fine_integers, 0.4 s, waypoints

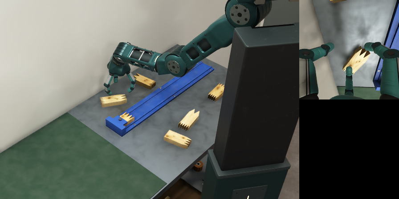R 494 329 44, 3 4 -100, -100 -9 -4, 81, tips 0 -49 152, 43 25 152, -42 24 152. Base. Camera -944 503 1193, 75 -16 -64, -19 -98 3
49422,32862,4379,-22796,20918,-2,8132,0,-4883,15245,4262,2461,15205,-4229,2442,15206,0,0,0

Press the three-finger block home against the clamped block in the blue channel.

48947,33091,4722,-22833,20952,-70,8160,0,-4906,15247,4311,2443,15208,-4277,2423,15209,0,0,2
